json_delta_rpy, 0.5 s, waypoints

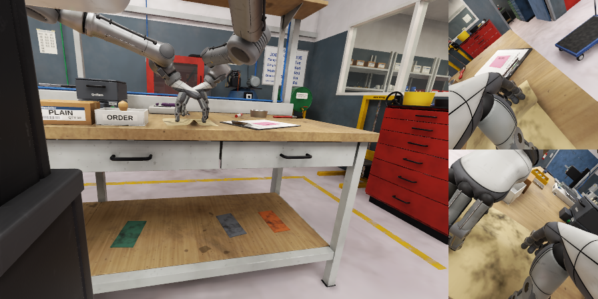R 743 -275 880, 0 2 -100, 0 100 2, 85, tips 11 1 134, 25 103 136, 6 103 135, -11 105 131. L 605 -246 871, 0 -1 -100, 0 100 -1, 86, tips 10 0 134, 25 -102 135, 6 -104 135, -11 -104 131. Camera -224 -185 967, 94 -23 -25, -22 -97 6

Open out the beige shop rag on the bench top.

{"right": {"position": {"x": -6.2, "y": 22.7, "z": 9.0}, "rotation": {"roll": 0.1, "pitch": 0.1, "yaw": 3.6}, "grip": 0.53, "thumb": {"thumb_x": 1.0, "thumb_y": 14.9, "thumb_z": -0.5}, "index": {"index_x": -0.5, "index_y": -11.7, "index_z": 0.6}, "middle": {"middle_x": 0.0, "middle_y": -8.1, "middle_z": 0.2}, "ring": {"ring_x": 0.0, "ring_y": -6.8, "ring_z": 0.0}}, "left": {"position": {"x": 0.0, "y": -0.3, "z": 15.2}, "rotation": {"roll": 0.1, "pitch": 0.0, "yaw": 1.9}, "grip": 0.72, "thumb": {"thumb_x": 0.6, "thumb_y": -7.1, "thumb_z": 0.0}, "index": {"index_x": 0.0, "index_y": 7.5, "index_z": 0.2}, "middle": {"middle_x": 0.0, "middle_y": 6.2, "middle_z": -0.1}, "ring": {"ring_x": 0.0, "ring_y": 6.7, "ring_z": 0.0}}}
